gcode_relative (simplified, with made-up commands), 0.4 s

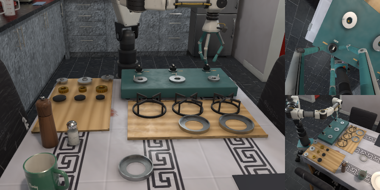R 573 136 117, 1 0 -100, -51 -86 0, 50, tips 0 -32 199, 27 16 199, -27 16 199. Base. Camera 1467 -867 549, -75 50 -44, 56 83 1

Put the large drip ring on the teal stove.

G91 G1 X0.2 Y-0.3 Z3.9 A0.0 B0.0 C0.0 S72.1
M100 (thumb) 0.0 -3.5 0.5
M100 (index) 2.8 1.3 -0.1
M100 (middle) -2.7 2.1 0.0
